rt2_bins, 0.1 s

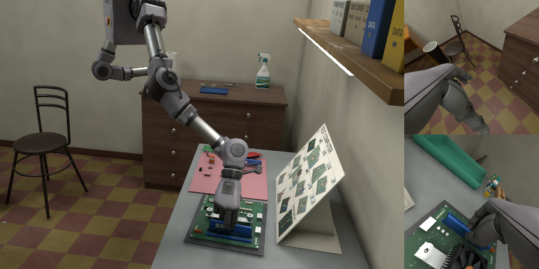R 142 -797 56, 1 5 -100, -52 -85 -5, 2, tips 15 38 124, 21 56 125, 5 54 125, -12 43 56, -28 40 51. L 219 359 139, 39 3 -92, 69 -67 27, 96, tips 15 12 123, 26 -105 124, 5 -106 125, -16 -106 122, -40 -102 103. Base. Camera -296 -1589 713, 36 85 -38, 93 -37 4

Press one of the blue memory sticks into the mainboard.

0 128 128 128 128 128 128 255 128 128 128 128 128 128 128 128 128 128 128 128 128 128 128 128 128 128 128 128 128 0 128 128 128 128 128 128 128 128 128 128 128 128 128 128 128 128 128 128
